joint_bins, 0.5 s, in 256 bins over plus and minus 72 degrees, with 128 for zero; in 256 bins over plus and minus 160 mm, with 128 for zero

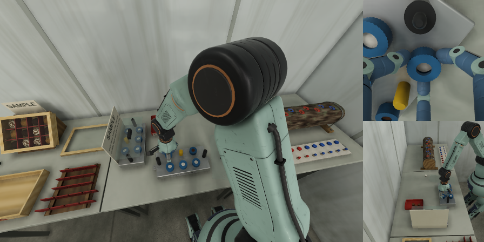R joints -24 24 118 -6 31 34, 370 178 889, -1 0 -100, 100 -9 -1, 36, tips 0 -25 146, 23 12 146, -23 13 146. Torso joints 272. Base. Camera 48 190 1519, 63 -17 -75, -25 -97 0

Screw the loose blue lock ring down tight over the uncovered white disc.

123 123 136 101 118 167 81 128 116 131 141 134 132 116 136 132 128 128 128 128
